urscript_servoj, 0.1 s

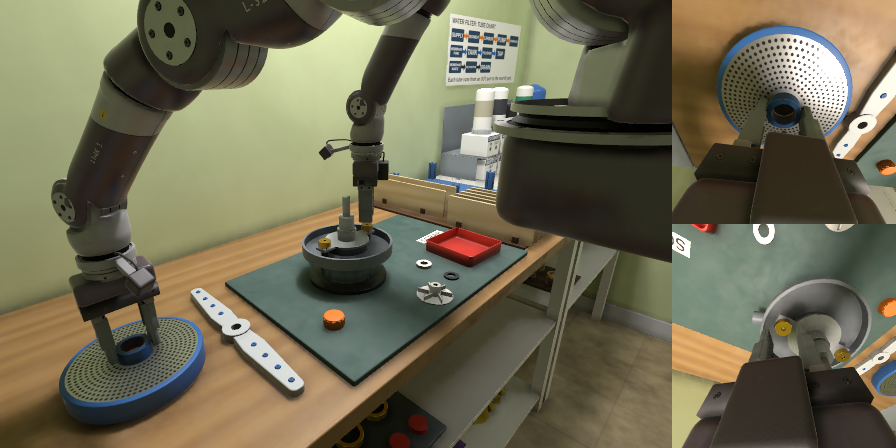R joints -17 59 11 80 -1 29 158, 509 -56 1000, 1 -1 -100, -63 78 -1, 36. L joints 27 83 11 41 0 44 -27, 531 428 916, -1 0 -100, -1 -100 0, 47. Torso joints 917. Base. Camera -6 497 1266, 69 -62 -36, -68 -74 -3
servoj([-0.2892, 1.0363, 0.1882, 1.3948, -0.0145, 0.5132, 2.7618]) # right
rq_move(158) # right
servoj([0.4695, 1.4503, 0.2003, 0.7208, -0.0001, 0.7752, -0.4776]) # left
rq_move(127) # left
set_torso([0.917])
set_base([0.000, 0.000, 0.0000])

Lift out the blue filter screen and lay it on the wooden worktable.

servoj([-0.2897, 1.0380, 0.1873, 1.3927, -0.0150, 0.5154, 2.7626]) # right
servoj([0.4676, 1.4789, 0.1944, 0.7003, -0.0001, 0.7702, -0.4750]) # left
rq_move(154) # left
set_base([0.000, 0.000, 0.0001])
